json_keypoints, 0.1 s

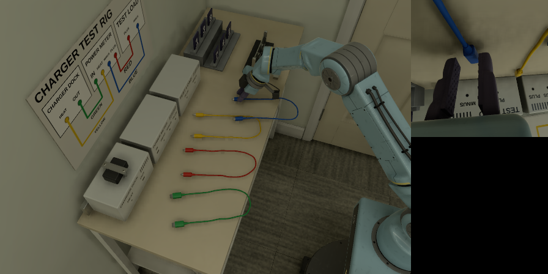R 632 -335 24, 44 17 -88, -36 93 0, 22. Camera 427 465 967, 23 -52 -82, -93 -36 -3
{"arm": {"points": [579.5, -355.1, 130.3, 639.8, -354.4, 24.4, 624.6, -314.8, 24.4]}}

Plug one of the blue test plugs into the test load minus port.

{"arm": {"points": [582.6, -355.3, 122.3, 642.9, -354.7, 16.4, 627.7, -315.1, 16.4]}}
